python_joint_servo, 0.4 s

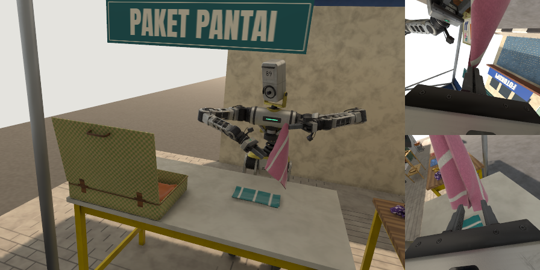R joints 92 43 -98 103 124 -24 -39, 491 7 283, 23 86 -45, 97 -26 0, 39. L joints 137 65 -131 116 17 15 -91, 483 126 461, 52 -85 -9, 85 52 0, 3. Torso joints 454. Base. Camera 1986 142 808, -91 -30 -28, -33 94 6
right.servo_j([1.608, 0.744, -1.717, 1.792, 2.162, -0.427, -0.673])
right.gripper.move(0.039)
left.servo_j([2.391, 1.140, -2.289, 2.032, 0.301, 0.262, -1.589])
left.gripper.move(0.003)
torso.move(0.454)
base.move(0.000, 0.000, 0.000)

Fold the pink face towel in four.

right.servo_j([1.555, 0.797, -1.637, 1.781, 2.222, -0.526, -0.783])
left.servo_j([2.358, 1.078, -2.267, 1.852, 0.136, 0.584, -1.450])
left.gripper.move(0.002)
